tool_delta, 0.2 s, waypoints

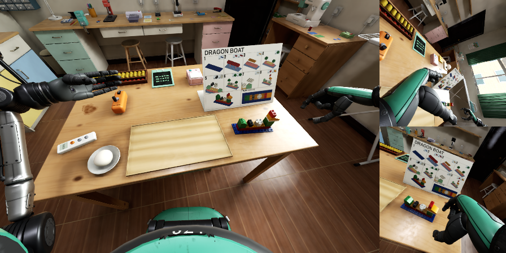R 433 326 313, -32 95 0, -10 -3 99, 36, tips 15 12 124, 15 82 125, 6 43 74, -10 40 66, -22 39 58. L -254 212 348, 99 -13 3, -2 -37 -93, 96, tips 15 12 123, 21 -106 124, 4 -106 125, -13 -107 122, -28 -104 102. Base. Head -2 44. Camera 512, 0 79 61, 100 0 0

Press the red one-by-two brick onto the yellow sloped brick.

R493487488500500500500t500501500i500500500m500500500r500500500l500500501 L500499500 B500500500
